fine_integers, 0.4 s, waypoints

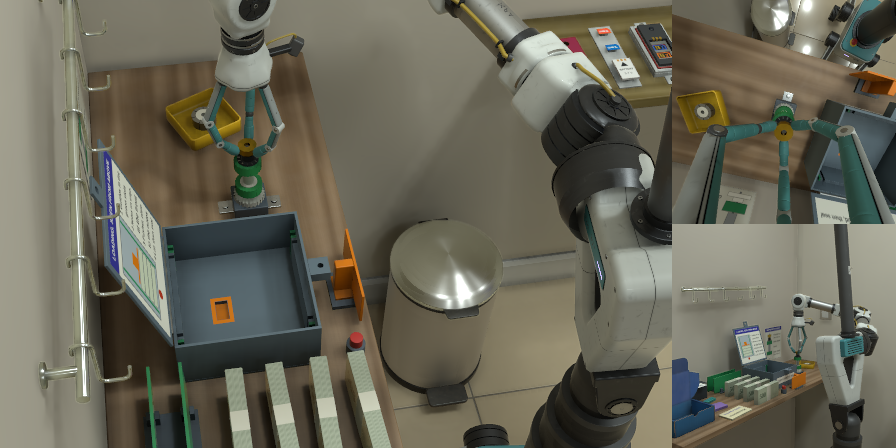R 544 -313 142, 0 0 -100, 11 99 0, 24, tips 0 -19 199, 16 9 199, -16 9 199. Base. Camera 495 790 1276, -5 -64 -77, -100 4 4
54435,-31332,14183,1752,31354,27,2410,0,-1881,19855,1602,897,19871,-1584,890,19875,0,0,0

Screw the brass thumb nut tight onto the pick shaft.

54437,-31334,14235,11853,29088,27,2571,0,-2007,19848,1698,918,19874,-1720,956,19884,-3,-11,-1
